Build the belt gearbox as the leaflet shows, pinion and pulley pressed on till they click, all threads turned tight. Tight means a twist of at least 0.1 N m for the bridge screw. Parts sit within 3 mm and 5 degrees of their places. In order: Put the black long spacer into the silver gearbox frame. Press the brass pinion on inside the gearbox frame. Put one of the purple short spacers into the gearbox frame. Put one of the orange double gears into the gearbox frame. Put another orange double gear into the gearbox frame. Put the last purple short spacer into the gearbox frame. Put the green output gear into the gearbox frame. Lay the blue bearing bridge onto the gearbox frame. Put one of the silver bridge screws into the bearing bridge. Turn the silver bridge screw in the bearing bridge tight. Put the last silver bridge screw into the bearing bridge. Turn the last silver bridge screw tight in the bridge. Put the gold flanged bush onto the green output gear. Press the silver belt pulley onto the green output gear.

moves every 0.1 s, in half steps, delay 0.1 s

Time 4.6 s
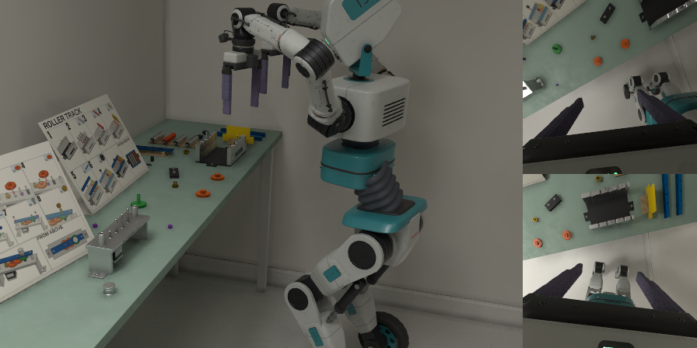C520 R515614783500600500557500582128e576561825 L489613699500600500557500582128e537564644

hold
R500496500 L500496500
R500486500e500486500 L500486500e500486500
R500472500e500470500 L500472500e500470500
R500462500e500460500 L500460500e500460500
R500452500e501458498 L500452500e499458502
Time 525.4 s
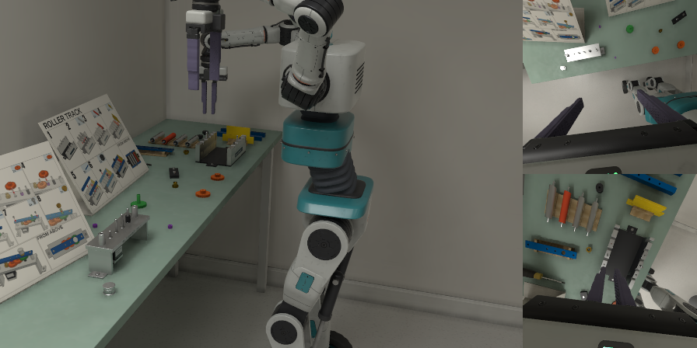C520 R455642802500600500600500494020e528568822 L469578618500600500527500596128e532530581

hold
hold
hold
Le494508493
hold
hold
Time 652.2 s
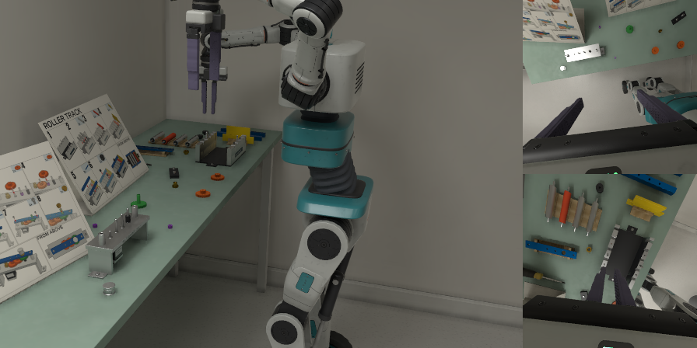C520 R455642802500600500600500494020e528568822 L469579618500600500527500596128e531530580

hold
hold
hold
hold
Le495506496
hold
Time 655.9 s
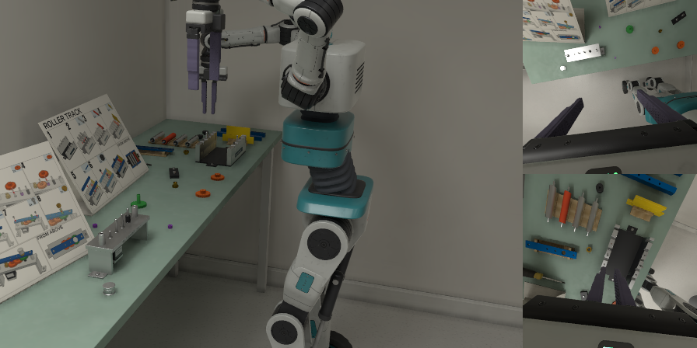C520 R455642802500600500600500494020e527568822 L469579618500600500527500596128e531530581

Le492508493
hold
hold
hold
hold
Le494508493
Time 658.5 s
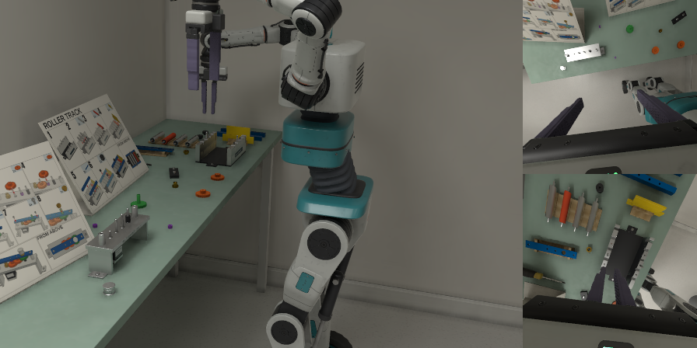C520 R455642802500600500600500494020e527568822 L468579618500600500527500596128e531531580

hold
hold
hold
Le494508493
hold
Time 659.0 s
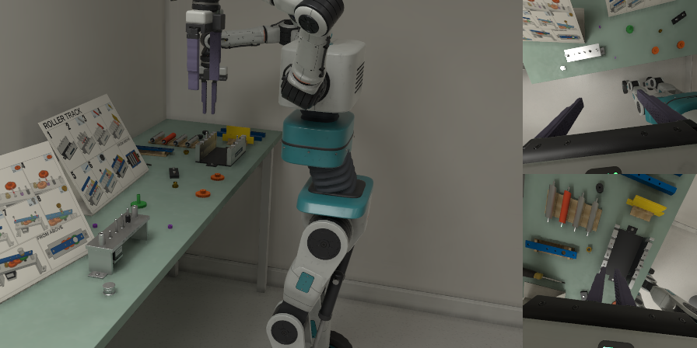C520 R455642802500600500600500494020e527568822 L469578618500600500527500596128e532529581

hold
hold
hold
hold
Le494508493
hold
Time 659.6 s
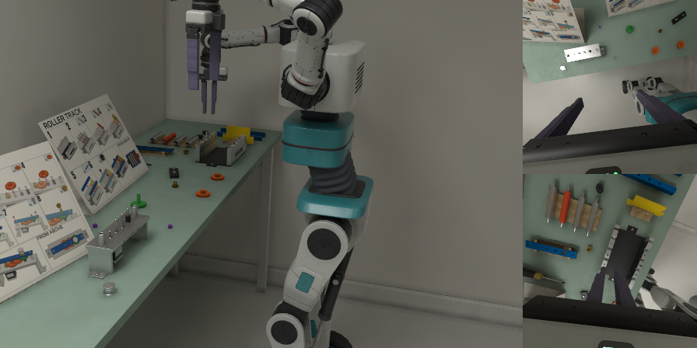C520 R455642802500600500600500494020e527568822 L469579618500600500527500596128e531530581

hold
hold
hold
Le493506495
hold
hold
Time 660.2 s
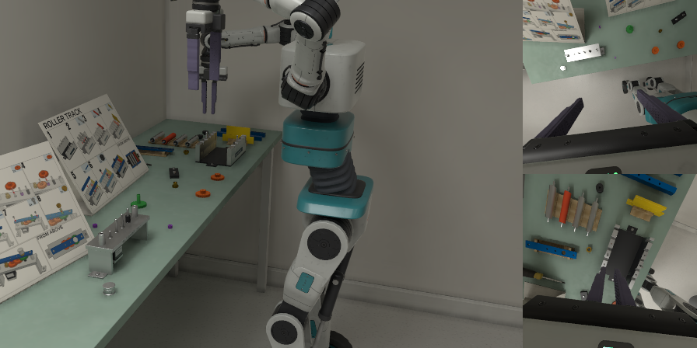C520 R455642802500600500600500494020e528568822 L468579618500600500527500596128e530532579

hold
Le495506496
hold
Le494506493
hold
hold
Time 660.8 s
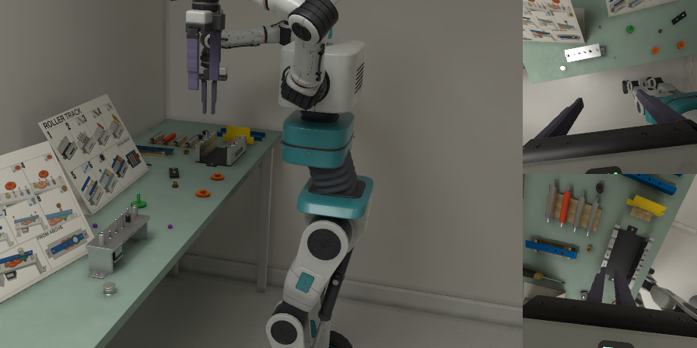C520 R455642802500600500600500494020e527568822 L468578618500600500527500596128e529533578

hold
hold
hold
Le495506496
hold
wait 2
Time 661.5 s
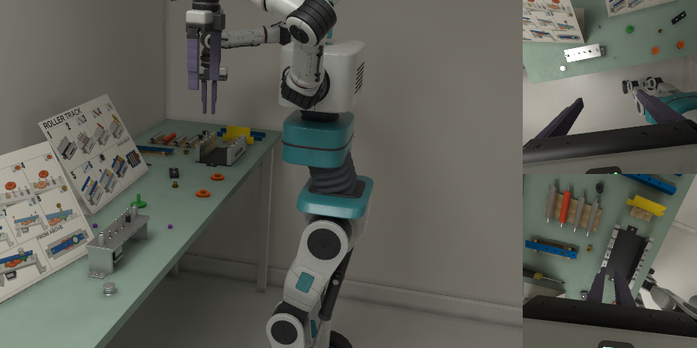C520 R455642802500600500600500494020e527568822 L468579618500600500527500596128e528534577

hold
hold
Le514484514
Le527470525
Le523474524
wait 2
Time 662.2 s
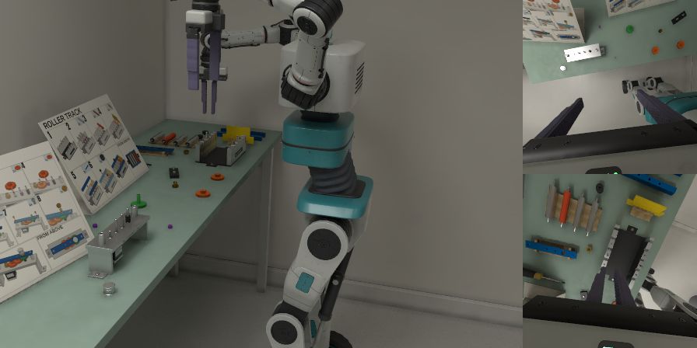C520 R455642802500600500600500494020e528568822 L469579618500600500527500596128e532530581

hold
hold
hold
Le492508493
hold
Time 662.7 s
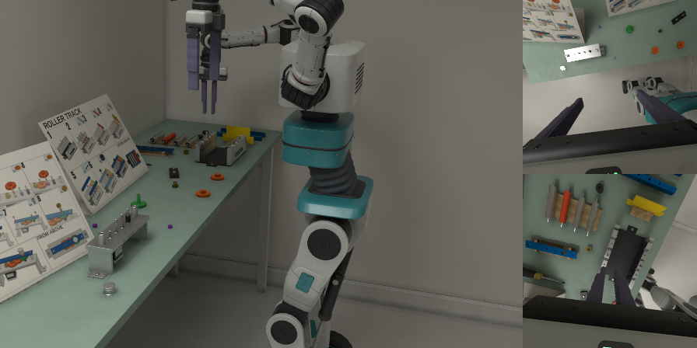C520 R455642802500600500600500494020e528568822 L469578618500600500527500596128e532529582

hold
hold
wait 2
Le494506493
hold
hold
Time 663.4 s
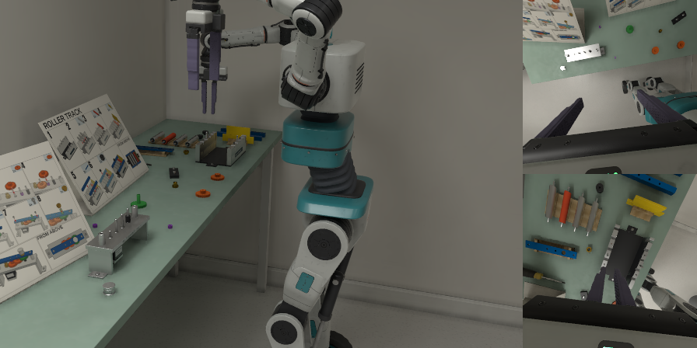C520 R455642802500600500600500494020e527568822 L469578618500600500527500596128e531531580

hold
hold
Le495506496
hold
Le494506493
hold
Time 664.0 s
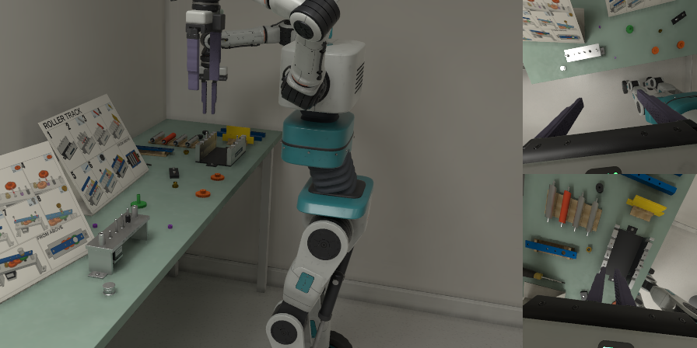C520 R455643802500600500600500494020e528568822 L468579617500600500527500596128e530532579

hold
hold
hold
Le495506496
hold
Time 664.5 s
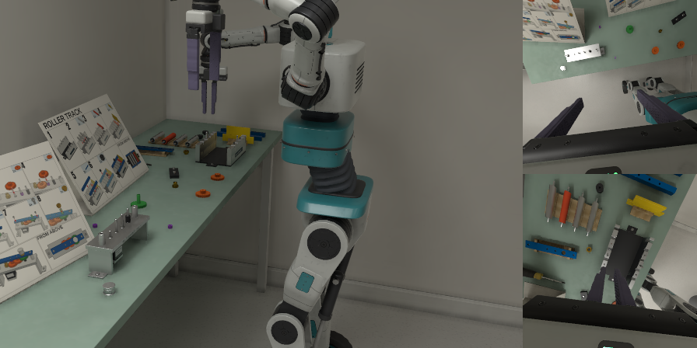C520 R455642802500600500600500494020e527568822 L469579618500600500527500596128e529532578

hold
hold
hold
Le495506496
hold
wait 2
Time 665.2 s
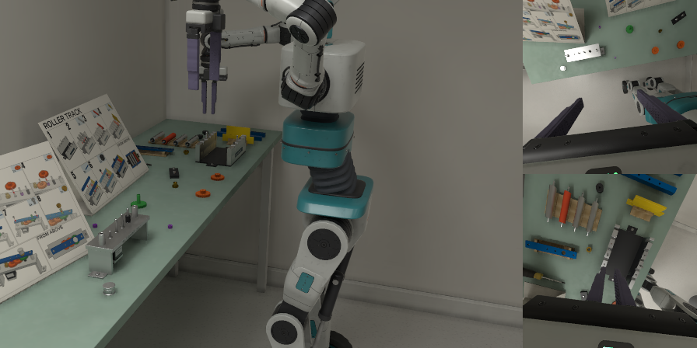C520 R455642802500600500600500494020e528568822 L468579618500600500527500596128e528534577

hold
hold
Le513484511
Le525470525
Le523474524
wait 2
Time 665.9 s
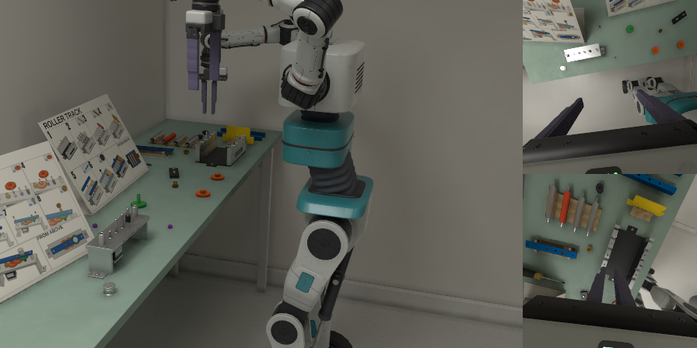C520 R455643802500600500600500494020e527568822 L469579618500600500527500596128e532530581

hold
hold
hold
Le494508493
hold
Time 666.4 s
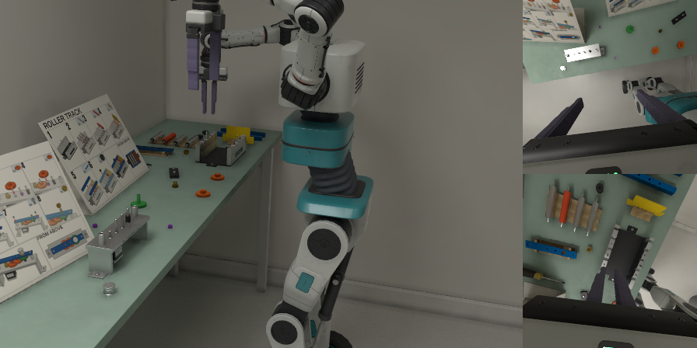C520 R455642802500600500600500494020e527568822 L469578618500600500527500596128e532529581

hold
hold
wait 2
Le494506493
hold
hold
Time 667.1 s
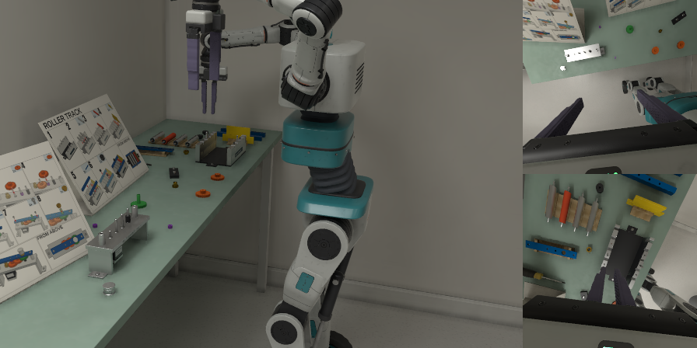C520 R455642802500600500600500494020e528568822 L469578618500600500527500596128e531531580

hold
hold
Le493506495
hold
Le494508493
hold
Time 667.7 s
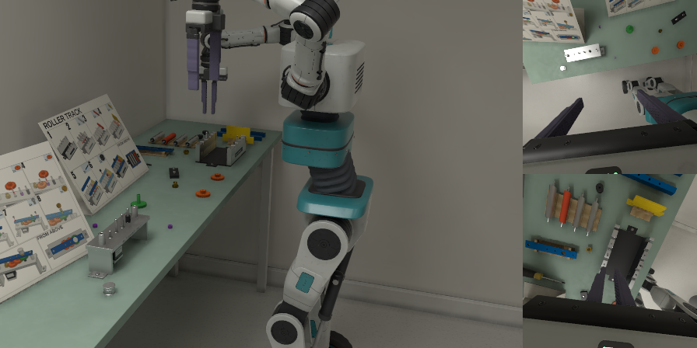C520 R455642802500600500600500494020e527568822 L468579617500600500527500596128e530532579

hold
hold
hold
Le495506496
hold
hold
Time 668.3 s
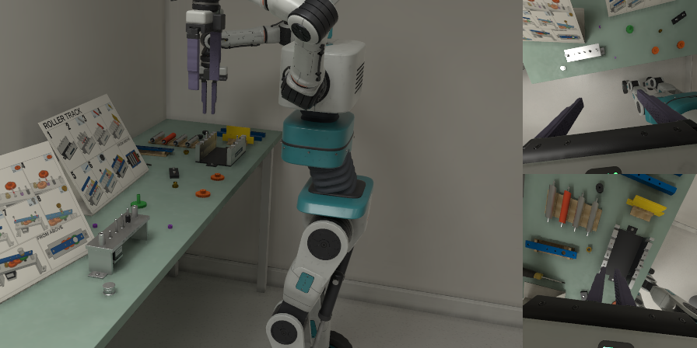C520 R455643802500600500600500494020e527568822 L469579618500600500527500596128e529533578

hold
hold
hold
Le493506495
hold
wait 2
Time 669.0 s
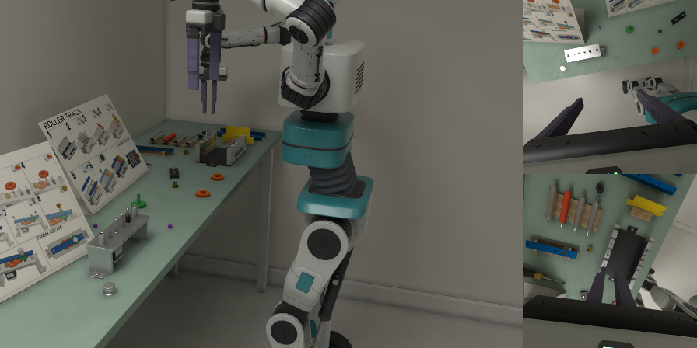C520 R455642802500600500600500494020e528568822 L468578618500600500527500596128e528534577

hold
hold
Le513484511
Le525470525
Le525472525
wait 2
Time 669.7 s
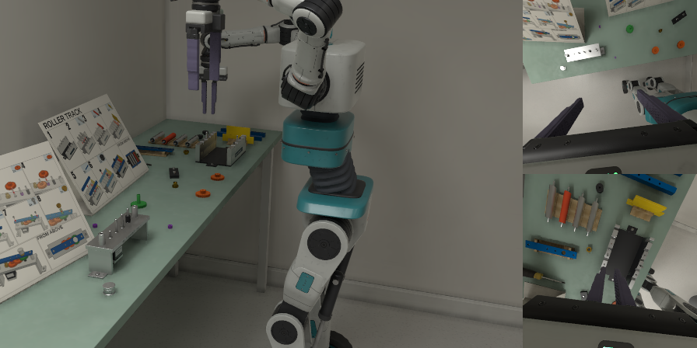C520 R455642802500600500600500494020e527568822 L469579618500600500527500596128e532530581

hold
hold
hold
Le494508493
hold
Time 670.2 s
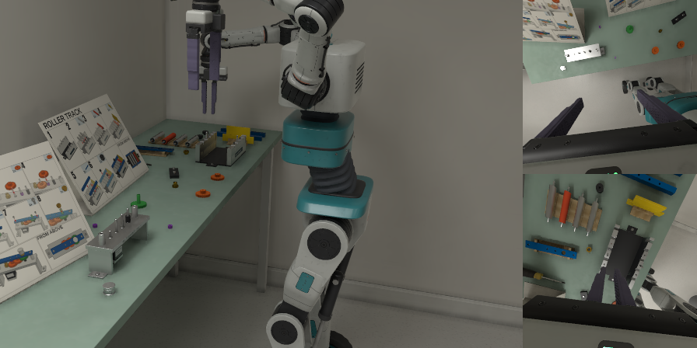C520 R455642802500600500600500494020e527568822 L469578618500600500527500596128e532529581

hold
hold
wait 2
Le494506493
hold
hold
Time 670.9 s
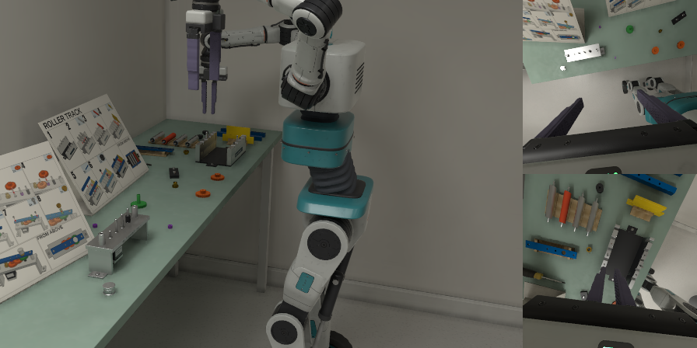C520 R455642802500600500600500494020e527568822 L469578618500600500527500596128e531531580

hold
hold
Le495506496
hold
Le494508493
hold
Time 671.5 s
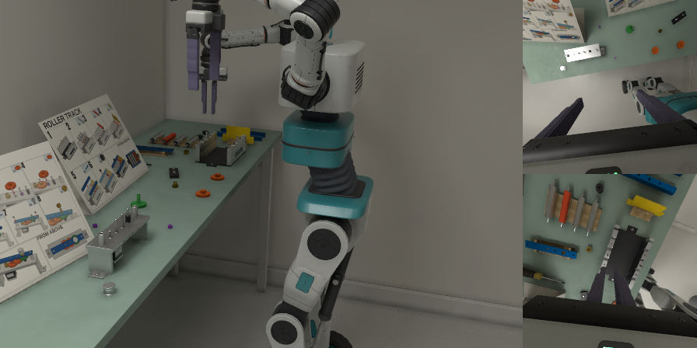C520 R455643802500600500600500494020e527568822 L468579617500600500527500596128e530532579

hold
hold
hold
Le495506496
hold
hold
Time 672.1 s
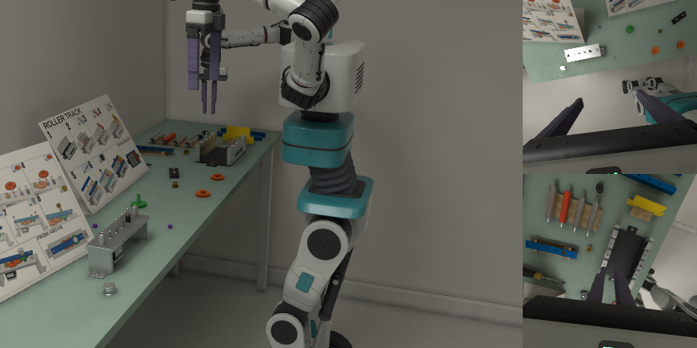C520 R455642802500600500600500494020e527568822 L469579618500600500527500596128e529533578

hold
hold
hold
Le493506495
hold
hold
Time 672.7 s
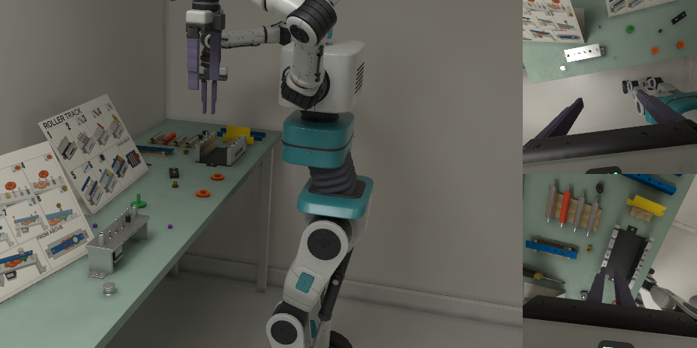C520 R455642802500600500600500494020e528568822 L468578618500600500527500596128e528534578

hold
hold
Le505494504
Le517480517
Le525470525
Le520478521
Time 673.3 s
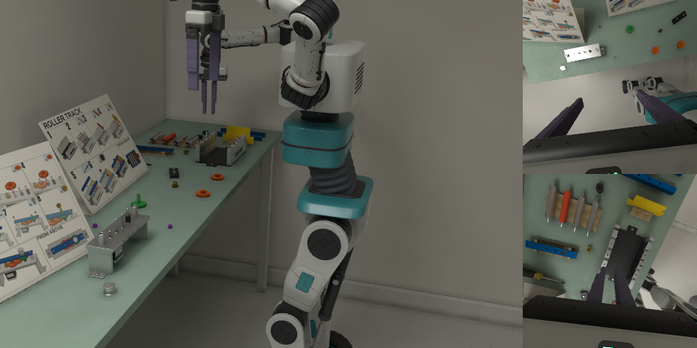C520 R455643802500600500600500494020e527568822 L468579617500600500527500596128e529532579

hold
hold
hold
hold
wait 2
Le494506493
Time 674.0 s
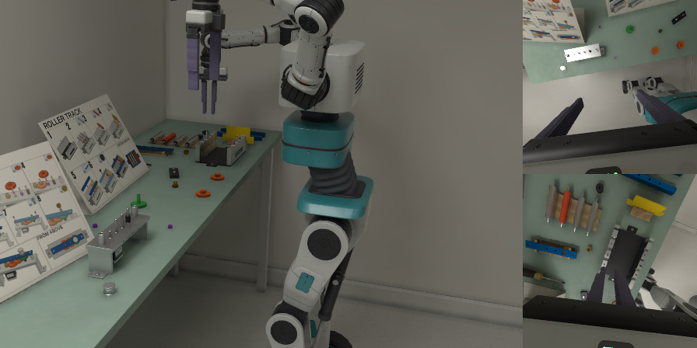C520 R455642802500600500600500494020e528568822 L469579618500600500527500596128e532529582

hold
hold
hold
hold
Le494506493
hold
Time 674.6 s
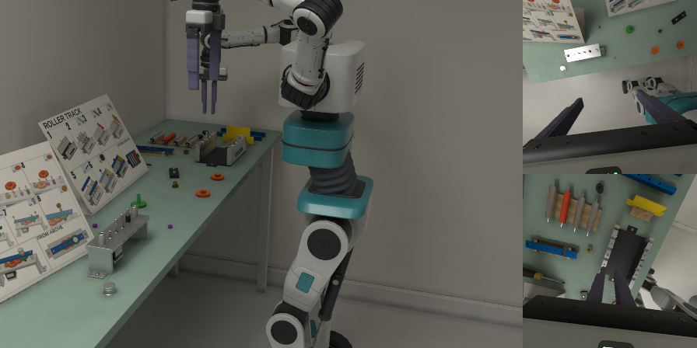C520 R455642802500600500600500494020e527568822 L468579618500600500527500596128e531530581

hold
hold
hold
Le493508495
hold
Le494508493
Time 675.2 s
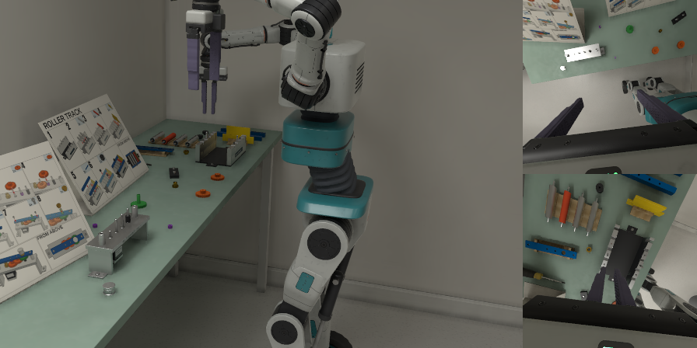C520 R455643802500600500600500494020e527568822 L469579618500600500527500596128e530532579

hold
hold
hold
hold
Le495504496
hold
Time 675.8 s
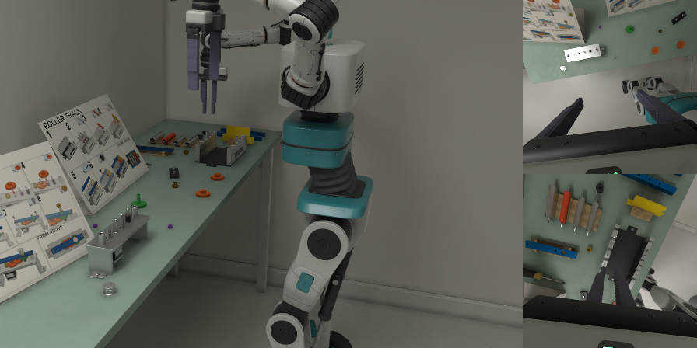C520 R455642802500600500600500494020e528568822 L469579618500600500527500596128e529533579

hold
hold
hold
Le495506496
hold
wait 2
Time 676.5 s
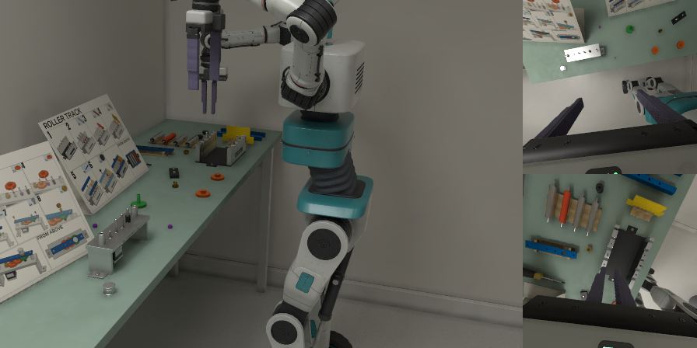C520 R455643802500600500600500494020e527568822 L469579618500600500527500596128e528534577

hold
hold
Le514482514
Le527470525
Le522476521
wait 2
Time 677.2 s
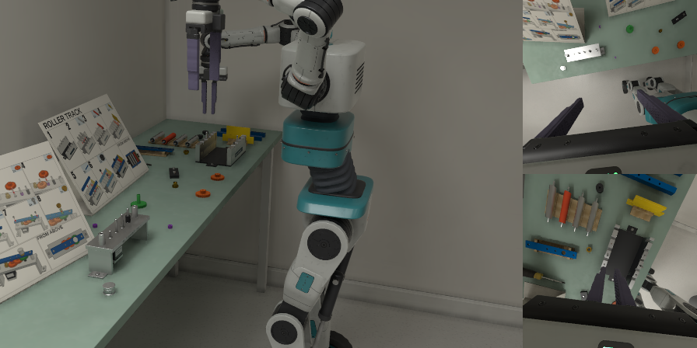C520 R455642802500600500600500494020e527568822 L469579618500600500527500596128e532530581

hold
hold
hold
Le494508493
hold
hold
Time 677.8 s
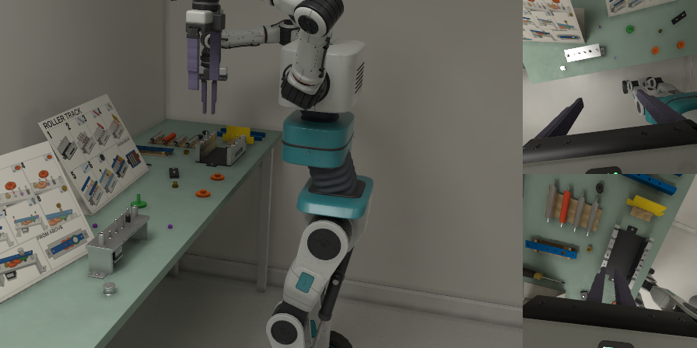C520 R455643802500600500600500494020e527568822 L469579618500600500527500596128e531530581

hold
hold
hold
Le492508493
hold
hold
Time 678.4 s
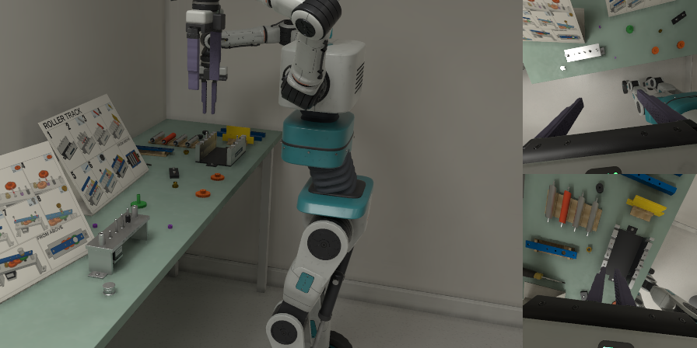C520 R455642802500600500600500494020e528568822 L469578618500600500527500596128e531531580

hold
hold
Le495506496
hold
hold
hold
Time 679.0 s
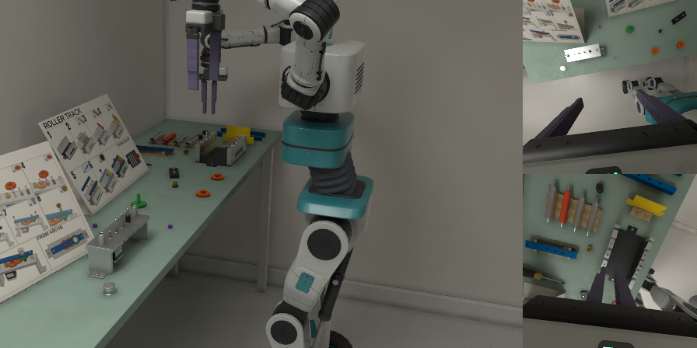C520 R455642802500600500600500494020e528568822 L468579618500600500527500596128e530532579

hold
Le494506493
hold
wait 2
Le495506496
hold
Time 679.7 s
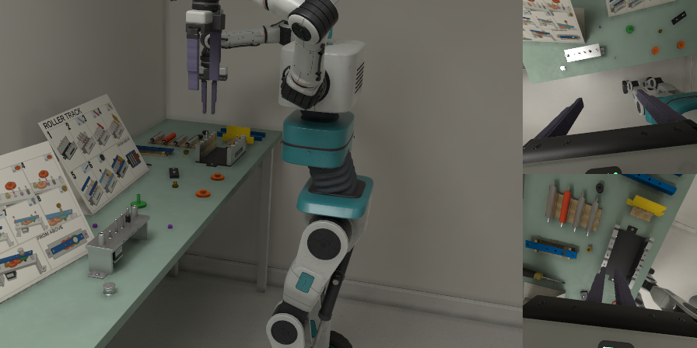C520 R455642802500600500600500494020e527568822 L469579618500600500527500596128e529533578

hold
Le495504496
hold
hold
hold
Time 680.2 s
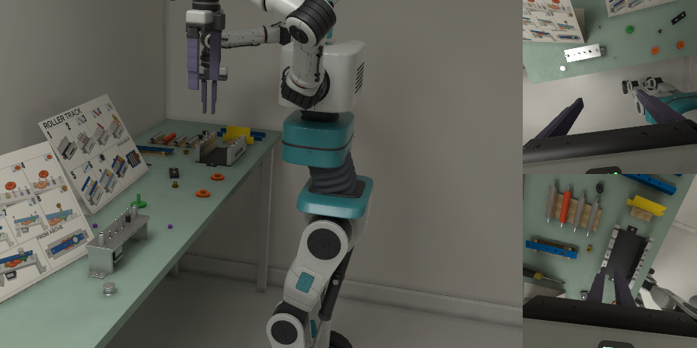C520 R455642802500600500600500494020e527568822 L468578618500600500527500596128e528534577

hold
Le505494504
Le516482515
Le525472525
Le522476521
hold
